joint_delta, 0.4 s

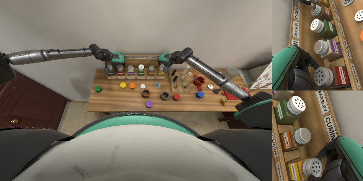R joints 31 45 -48 98 39 -51 -3, 518 -194 919, 17 -21 -96, 76 65 -1, 21, tips 14 22 124, 15 72 125, 6 45 66, -10 42 58, -21 41 53. L joints 76 44 -104 90 76 -26 -25, 518 117 919, 27 11 -96, -34 94 2, 21, tips 14 -22 124, 15 -72 125, 6 -44 66, -10 -42 58, -22 -41 53. Torso joints 396. Base. Head 0 63. Camera 67 0 1434, 44 0 -90, 0 -100 0

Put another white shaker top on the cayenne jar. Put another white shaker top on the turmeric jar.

R499501500499501501499502t500499500i500502500m500500500r500500501l500500501 L500499500498501500499502t500502500i500498500m500499500r500500500l500500499 B500500500
